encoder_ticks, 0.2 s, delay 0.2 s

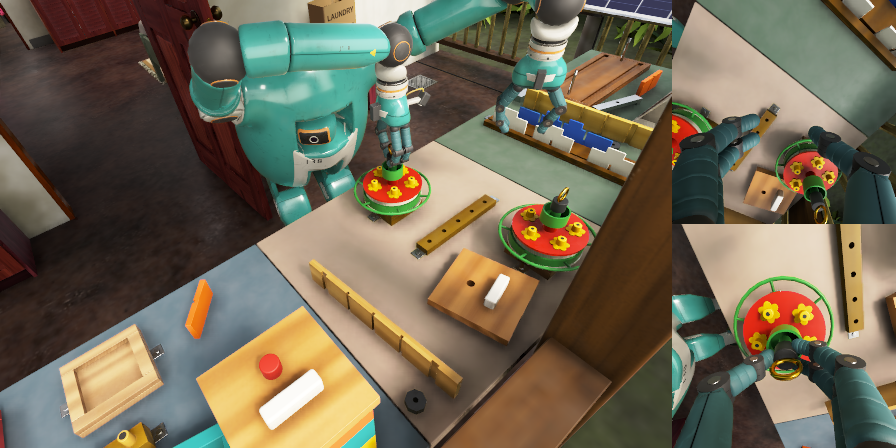R joints 151 39 -94 102 123 -78 90, 392 50 148, 1 -1 -100, 100 -3 1, 16, tips 0 -17 145, 12 16 146, -12 15 146. L joints 144 82 -100 94 -64 97 83, 507 300 192, -3 1 -100, 72 70 -2, 53, tips 0 36 145, 12 -35 147, -12 -35 147. Torso joints 376. Base. Camera 996 -331 654, -67 25 -70, 44 89 -10
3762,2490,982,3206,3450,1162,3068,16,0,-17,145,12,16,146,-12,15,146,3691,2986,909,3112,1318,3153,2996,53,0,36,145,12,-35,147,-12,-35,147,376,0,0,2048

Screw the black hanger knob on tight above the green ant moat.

3796,2489,936,3214,3479,1207,3628,1,0,-4,140,12,3,141,-12,7,143,3690,2987,909,3113,1318,3152,2995,54,0,36,145,12,-35,147,-12,-35,147,376,0,0,2048
